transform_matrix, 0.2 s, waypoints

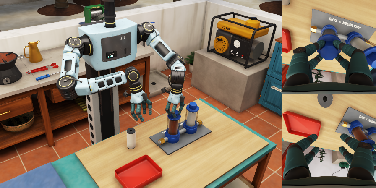R 496 -86 247, 29 10 -95, -34 94 0, 53, tips 19 -35 132, 19 34 131, -19 34 131, -19 -34 131. L 524 102 201, 0 0 -100, -24 97 0, 17, tips 20 16 129, 19 -17 130, -19 -19 130, -19 19 131. Base. Camera 1388 -754 1065, -69 50 -53, 58 81 1
right matrix: -0.895 -0.336 0.293 0.496 -0.320 0.942 0.103 -0.086 -0.311 -0.002 -0.950 0.247; gripper: 0.053; thumb: 0.019 -0.035 0.132; index: 0.019 0.034 0.131; middle: -0.019 0.034 0.131; ring: -0.019 -0.034 0.131
left matrix: -0.970 -0.242 0.002 0.524 -0.242 0.970 -0.001 0.102 -0.002 -0.001 -1.000 0.201; gripper: 0.017; thumb: 0.020 0.016 0.129; index: 0.019 -0.017 0.130; middle: -0.019 -0.019 0.130; ring: -0.019 0.019 0.131
base: 0.000 0.000 0.000

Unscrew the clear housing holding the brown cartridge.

right matrix: -0.895 -0.336 0.293 0.496 -0.320 0.942 0.102 -0.086 -0.311 -0.002 -0.950 0.247
left matrix: -0.929 -0.369 -0.005 0.524 -0.369 0.929 -0.007 0.101 0.007 -0.004 -1.000 0.202; gripper: 0.002; thumb: 0.019 -0.012 0.112; index: 0.019 0.028 0.094; middle: -0.019 0.028 0.092; ring: -0.019 -0.029 0.092
